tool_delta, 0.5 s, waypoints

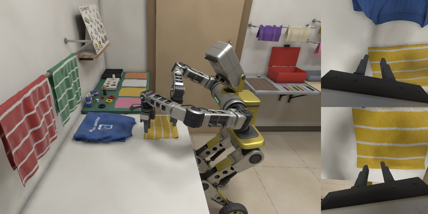R 90 674 1049, -10 99 -2, -31 -1 95, 35. L -62 683 990, 0 100 -1, 25 1 97, 35. Base. Camera 1526, 1 48 88, 100 -2 0

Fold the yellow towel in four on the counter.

R503455515497507531500 L498500508500500469500 B500500500
